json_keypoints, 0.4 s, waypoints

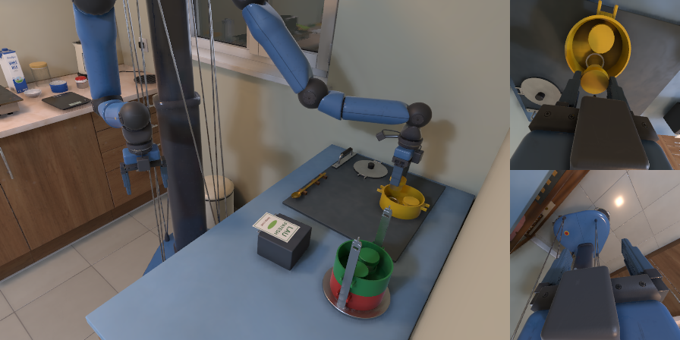R 270 -170 139, 0 0 -100, 0 -100 0, 94. L 464 611 117, 0 0 -100, 47 -88 0, 50. Base. Camera 1140 -186 716, -78 32 -53, 37 93 3
{"right": {"points": [269.8, -169.9, 259.5, 269.8, -112.9, 139.5, 269.9, -226.9, 139.4]}, "left": {"points": [464.0, 610.8, 237.3, 480.7, 580.0, 117.3, 447.8, 641.8, 117.3]}, "base": [0.0, 0.0, 0.000]}

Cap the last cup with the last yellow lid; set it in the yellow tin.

{"right": {"points": [269.9, -169.8, 259.4, 270.0, -112.7, 139.4, 270.0, -226.7, 139.4]}, "left": {"points": [463.3, 611.0, 197.0, 477.6, 584.0, 77.0, 449.4, 638.0, 77.0]}, "base": [0.0, -0.1, 0.000]}
